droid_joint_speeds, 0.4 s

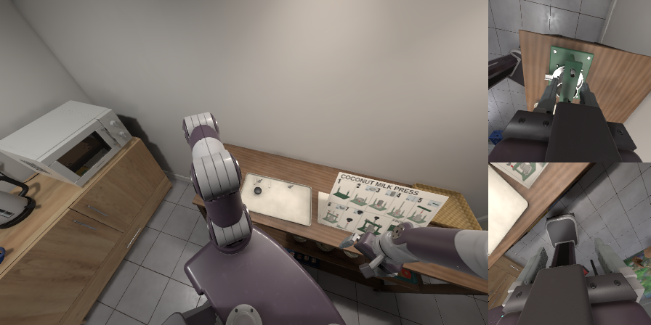R joints -11 16 2 139 0 24 11, 321 -138 264, 0 0 -100, 0 -100 0, 94. L joints 68 21 60 64 0 36 52, 213 564 144, 0 0 -100, 87 50 0, 44. Torso joints 824. Base. Head 47 52. Camera -7 58 873, 42 45 -79, 73 -68 0

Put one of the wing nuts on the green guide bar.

[0.00, 0.00, 0.00, 0.00, 0.00, 0.00, 0.00, 0.00, -0.09, -0.50, -0.16, 0.28, 0.00, 0.37, 0.14, 0.53, 0.000, 0.000, 0.000, 0.000, 0.00, 0.00]
